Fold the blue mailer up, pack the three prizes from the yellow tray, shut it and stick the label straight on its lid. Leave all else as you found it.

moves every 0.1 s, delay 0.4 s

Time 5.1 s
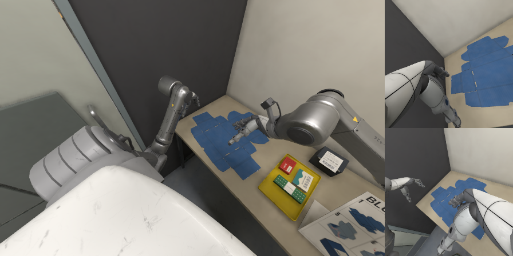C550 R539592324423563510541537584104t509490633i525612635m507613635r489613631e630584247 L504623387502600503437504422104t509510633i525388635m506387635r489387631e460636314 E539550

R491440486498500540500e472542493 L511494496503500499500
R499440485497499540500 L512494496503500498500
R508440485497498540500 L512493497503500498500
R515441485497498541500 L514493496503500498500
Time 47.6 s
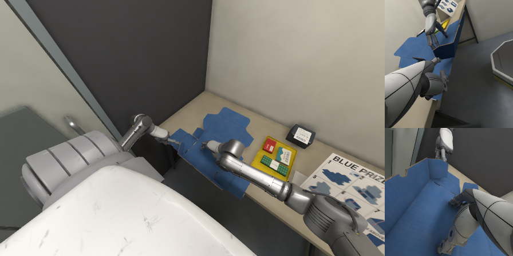C550 R531676344499600503436497577104t509491632i525613635m506613635r489613631e603609257 L456677362500600503400500499000t529409594i529341600m506456569r489459563e407629278 E539550

Rm501495501 L494522492501495497500
L499526497501497498500
L503524502501499499500
L506518506501500499500
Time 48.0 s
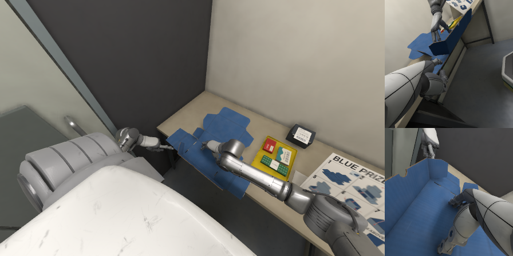C550 R531676344499600503436497577104t509491632i525613635m506613635r489613631e603609257 L448684352510599505403511480000t529409594i529345604m506456569r489459563e408630261 E539550

L512510512500500499500
L516503516
L515496517
L510490514501501502500
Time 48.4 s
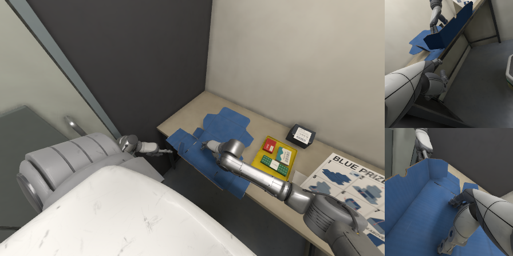C550 R531676344499600502436497577104t509491632i525613635m506613635r489613631e603609257 L448694351513599507404514477000t529409594i529345604m506456569r489459563e412632261 E539550

L505481511502504505500
L502474509503506507500i499500501e494496512
L502472509502506507500i499501502e493496514
Rm501495502 L504474508501507507500e493495517
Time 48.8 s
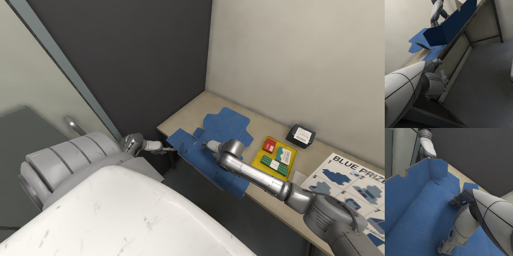C550 R531676344499600502436497577104t509491632i525613635m506613635r489613631e603609257 L453695357514599506404515477000t529409594i529346605m506456569r489459563e414634267 E539550

L509474512500510507500i498497497
L514473516500513506500i498494493
L520474518499515505500i497494493
L524478517497516504500i498496495
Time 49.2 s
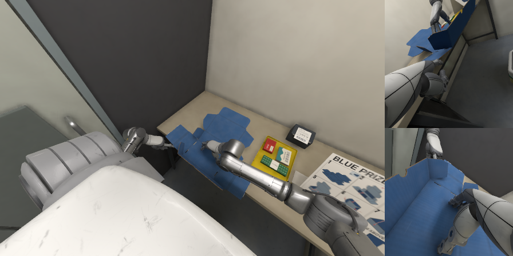C550 R531676344499600502436497577104t509491632i525613635m506613635r489613631e603609257 L454685361505600508401506485000t529409594i529348608m506456569r489459563e411632273 E539550

L525483514495515501500i501496495
L525487511495514499500i504497495
L524492506495513497500i506497495
L523494501495513497500i506497495e514499526
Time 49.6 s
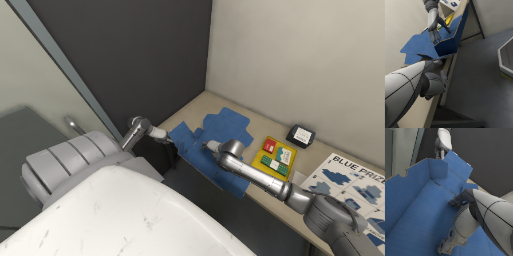C550 R531676344499600503436497577104t509491632i525613635m506613635r489613631e603609257 L460676368498600508400497504000t529409594i527344603m506456569r489459563e409629289 E539550

L522495498497512499500i505497495
L524494496500512502500i503496495
Rm501496501 L526496494502513505500i500496495
L525498493502512505500i496496495
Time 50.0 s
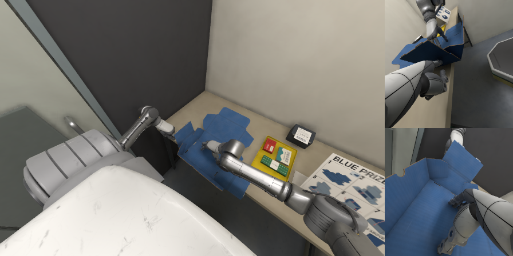C550 R531676344498600503436497577104t509491632i525613635m506613635r489613631e603609256 L469671371500600502403499524000t529409594i530345605m506456569r489459563e413627302 E539550

L508499499501504502500i494496495
L487497506500495499500i492496495
L475492507501488497500i494496494
L476486505503485496500i498497495
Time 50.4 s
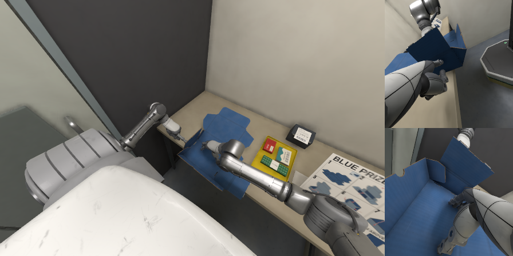C550 R531676344499600503436497577104t509491632i525613635m506613635r489613631e603609256 L479670370496600502409495541000t529409594i531346606m506456569r489459563e417626309 E539550

L481480501504483496500i505497495
L485475499505482496500i511497495e491505474
L488468500506483495500i511497495e493505476
L491463502507485494500i511497495e495503481
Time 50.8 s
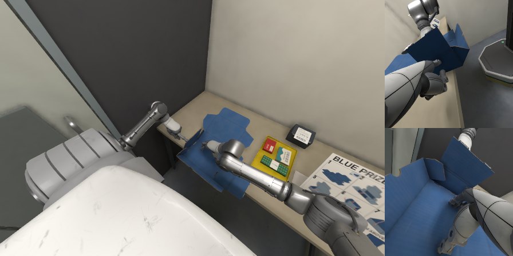C550 R531676344499600503436497577104t509491632i525613635m507613635r489613631e603609256 L474668372497600503406497534000t529409594i523342602m506456569r489459563e413626305 E539550

L496460505507490494500i505497495e496500492
L502461507506495494500i499496495
L511465505505500495500i490496494
L518471501503502496500i490499500
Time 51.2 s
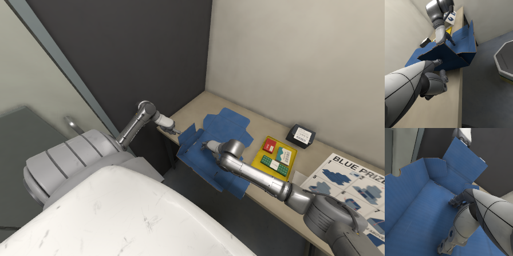C550 R531676344499600503436497577104t509491632i525613635m506613635r489613631e603609257 L468657373503599510401502510000t529409594i534342601m506456569r489459563e409627296 E539550

L528477495501504497500i494505507
L537480491500506498500i500507510
L545481488500508499500e519503523
L549481486499509499500e523503525
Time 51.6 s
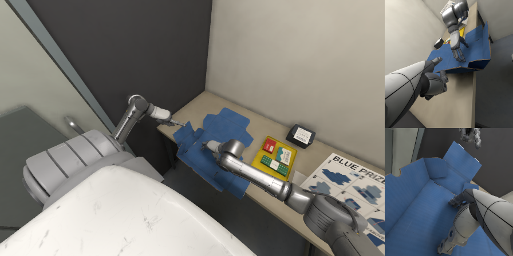C550 R531676344499600503436497577104t509491632i525613635m506613635r489613631e603609257 L470642376510598518401509505000t529409594i531338595m506456569r489459563e409626298 E539550

L544483487499508499500e522502523
L533486490499506499500
L518493494
L507497497
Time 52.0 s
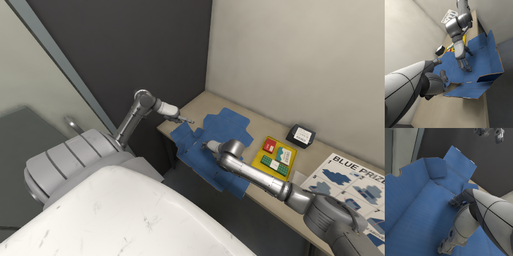C550 R531676344499600503436497577104t509491632i525613635m506613635r489613631e603609257 L486633372513598518402511514000t529409594i529345604m506456569r489459563e416627306 E539550

hold
hold
hold
hold
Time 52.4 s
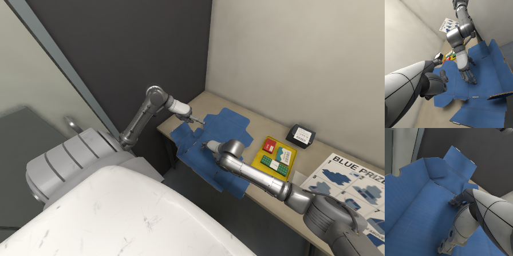C550 R531676344499600503436497577104t509491632i525613635m507613635r489613631e602609257 L498629368515598515403512520000t529409594i529345605m506456569r489459563e420627311 E539550

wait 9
R504494495 L506503495499504502500t497509512i500511511m500503510r500503509
R508481494 L512507490498507503500t488553537i497556530m500487550r499491549
R510467495t500499501m500499500 L517510486497509504500t485570537i497560528m501455564r498458565
R512463493499501500500t499497500m499503499 L519511484496510505500t488558525i497541516m501451551r499451553
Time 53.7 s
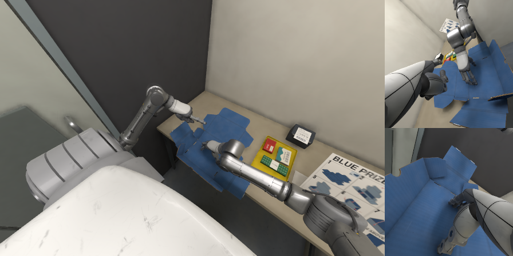C550 R531676344499600503436497577104t509491632i525613635m507613635r489613631e603609257 L498629368516598515403512520000t529409594i529345605m506456569r489459563e420627311 E539550

R514469491499501499500 L519512483496511505500t493541507i498515503m501460519r500460521
R518478489498501499500 L519513483495511505500t496524501i499500501m500479503r501479504e516501512
R524487485497502498500t500499500m500501500 L520516483495511505500t497520500i500496500m500485501r501482501e518503511
R531491482496502497500 L521518484496510505500t497516499i500491500m500487500r500481500e519503509
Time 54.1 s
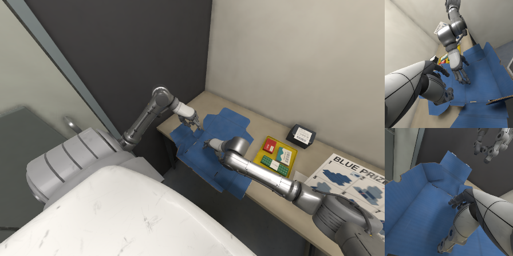C550 R535666341499600502436498577104t509492633i525613635m507610636r489613631e609604255 L503633363511599510405508531042t515470633i526402635m506423632r488428628e422626314 E539550

R536495478495502497500 L520521484497509504500t498514500i500490500m500488500r500483500e517504504
R540497476494502496500 L518524485498507503500t498512499i500489499m500489499r500487500
R542498474494503496500 L515528486498505502500t499508499m500492500r500492500
R542497474494503496500 L513529489
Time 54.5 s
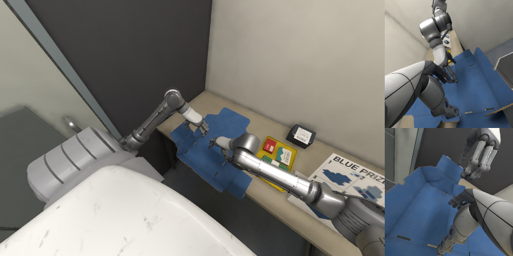C550 R544659336502600498438502579104t509490633i525613635m507612636r489613631e618599251 L511640357505600502411503545083t511498634i525399636m506399636r489401632e429627318 E539550

R541497474494503496500 L511530491500501500500
R541497475494502496500 L509530491
R542497475494502496500 L507529492e507510487
R543497475494502496500 L506527493
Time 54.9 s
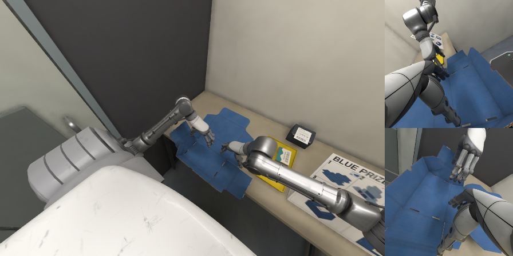C550 R561659326506599490442512580104t509490633i525613635m507613636r489613631e628593243 L517651352501600499414502551104t509510633i525388635m506388635r489387632e433630317 E539550

R542498475494503496500 L504527494
R541498475494503496500e516479482 L501528496
R540498475494503496500 L499527497
R538497477494502496500 L499523497
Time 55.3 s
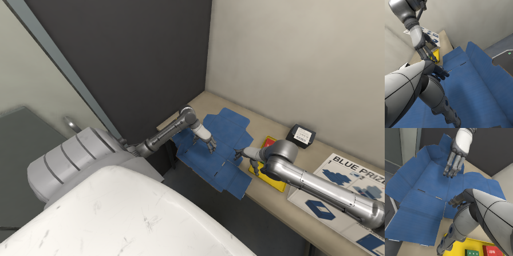C550 R578657315511598482445521581104t509490633i525613635m507613636r489613631e637586233 L521664349501600499414502552104t509510633i525388635m506388635r489387632e435633312 E539550

R530498481495502497500 L500518497
R521498487496501497500 L500513498
R511499493 L499508499
Lm500499501
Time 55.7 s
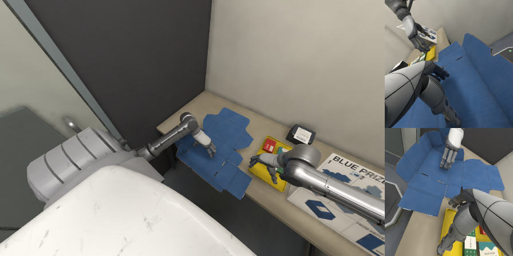C550 R595657305516595474450530581104t509490633i525613635m507613636r489613631e643578225 L521675348501600499414502552104t509510633i525388635m506388635r489387632e435635308 E539550

hold
R499500500 Lt500498500
Lt500498501m500498502
Lt500497501m499498502
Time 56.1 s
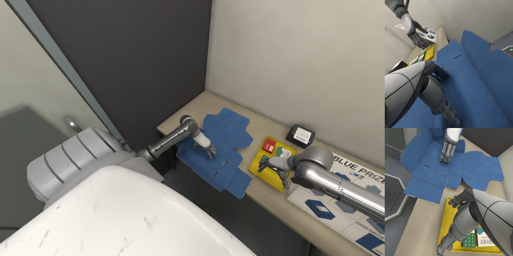C550 R601656302518594471451534580104t509490633i525613635m507613636r489613631e645576223 L521677348503600499414503552104t509512633i525388635m507388634r489387632e435635308 E539550

hold
hold
R500500501 Lt500497501
L499508499m499497501
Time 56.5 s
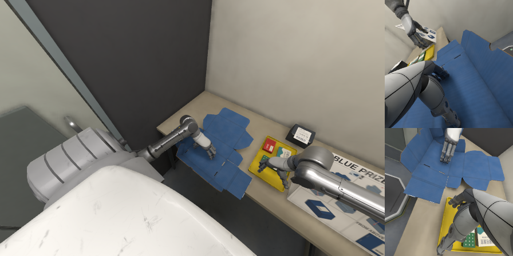C550 R601656302518594471451534580104t509490633i525613635m507613636r489613631e645576223 L521677348503600499414503552104t509512632i525388635m507388635r489387632e435635308 E539550

Lt500497501
hold
Lt500496501
hold
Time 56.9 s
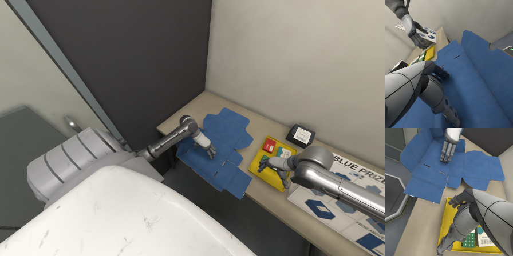C550 R601656303518594471451534580104t509490633i525613635m507613636r489613631e645576223 L521677348504600499414504552104t509511633i525388635m507388635r489387632e435635308 E539550

Rt501506501i500507498m500486501r500491501
Rt502515503i500506498r500486502
Rt505533504i500506498m501488501r499486502 L499508499
Rt505532501i501506497m501486499r497486501 Lm498496501
Rt506534498i501506498m499486499r496486500 Lt501495501m498496502
Rt506533493i501506497m497486498r496486500
Rt506532489i500506497m498487497r498486499
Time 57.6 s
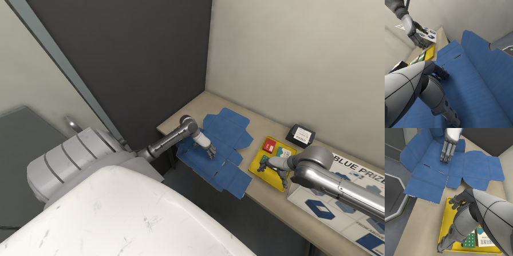C550 R601656303518594471451534580093t510500635i525618633m507600637r489603633e645576223 L521677348504600499414503552104t509511633i525388635m507388635r489387632e435635308 E539550

Rt506530486i500506497m499487497r500487498
Rt506528482i500506496m500487496r501487497
Rt506525479i501505496m500488495r502487497
Rt506522478i501505497m500488495r502488496 Lt501494501m498497500
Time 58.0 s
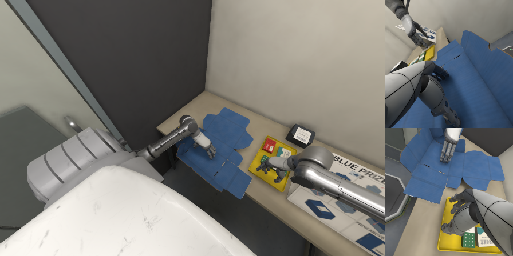C550 R601656303518594471451534580045t517543633i526624630m505584635r484586633e645576223 L521676348504600499415504552104t509511633i525388635m507387636r489387632e435635308 E539550

Rt504516480i501509494m500489494r502488495
Ri501509494m500489494r501488495 Lt501495501
Rm500489493r501489494
Ri501507494m501490493r501489494
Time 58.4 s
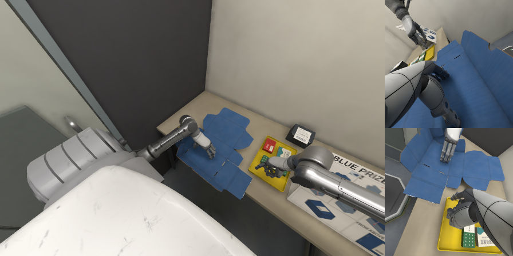C550 R601656303518594471451534580005t525578611i526630626m505568630r485569630e645576223 L521676348504600499415504552104t509511632i525388635m507387636r489387632e435635308 E539550

Ri500506494m501490492r502490493
Ri500507494m500491492r502490493
Ri501508492m500492491r501491492
Ri501508492m500492491r501491492
